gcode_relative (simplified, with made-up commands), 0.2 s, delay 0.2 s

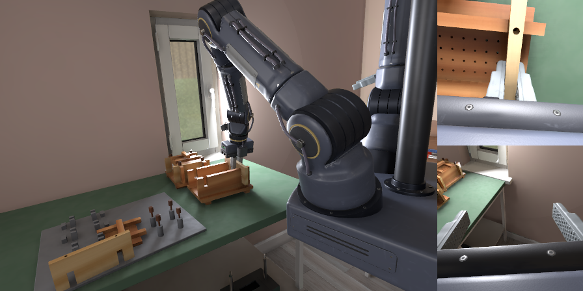R 233 -409 344, 91 21 -36, 25 -96 8, 110. L 477 45 69, 22 -6 -97, -25 -97 0, 11. Base. Camera -144 626 376, 75 -61 -24, -64 -76 -8

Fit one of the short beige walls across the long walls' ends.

T1 G91 G1 X-0.4 Y0.0 Z0.1
T2 G91 G1 X-1.1 Y0.4 Z-10.6 A0.0 B0.0 C0.0 S0.0
